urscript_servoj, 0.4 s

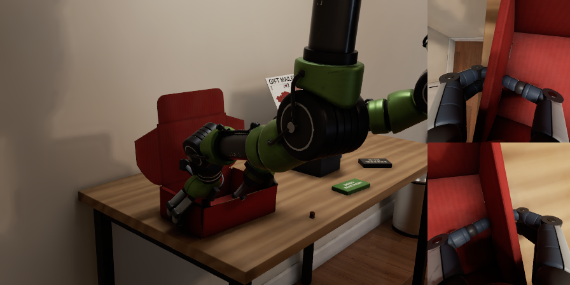R joints -18 -6 82 19 -44 98, 487 -121 9, 39 -30 -87, -21 -95 23, 18, tips 0 -22 127, 12 12 129, -12 13 131. L joints -14 -4 81 26 -51 81, 509 122 18, 45 23 -86, 2 -97 -25, 4, tips 0 12 126, 12 -9 130, -12 -9 132. Torso joints 777. Base. Camera -264 811 501, 67 -69 -27, -72 -70 1
servoj([-0.3148, -0.1050, 1.4234, 0.3345, -0.7669, 1.7134]) # right
rq_move(219) # right
set_thumb([0.000, -0.022, 0.127]) # right
set_index([0.012, 0.012, 0.129]) # right
set_middle([-0.012, 0.013, 0.131]) # right
servoj([-0.2471, -0.0703, 1.4127, 0.4602, -0.8861, 1.4070]) # left
rq_move(247) # left
set_thumb([0.000, 0.012, 0.126]) # left
set_index([0.012, -0.009, 0.130]) # left
set_middle([-0.012, -0.009, 0.132]) # left
set_torso([0.777])
set_base([0.000, 0.000, 0.0000])

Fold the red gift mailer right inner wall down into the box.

servoj([-0.3096, -0.0814, 1.3741, 0.3265, -0.6651, 1.6722]) # right
rq_move(217) # right
set_thumb([0.000, -0.023, 0.128]) # right
set_index([0.012, 0.012, 0.130]) # right
set_middle([-0.012, 0.013, 0.130]) # right
servoj([-0.2476, -0.0663, 1.4008, 0.4586, -0.8839, 1.4090]) # left
rq_move(255) # left
set_thumb([0.000, 0.010, 0.125]) # left
set_index([0.012, -0.005, 0.129]) # left
set_middle([-0.012, -0.001, 0.127]) # left
set_base([0.000, 0.000, -0.0003])
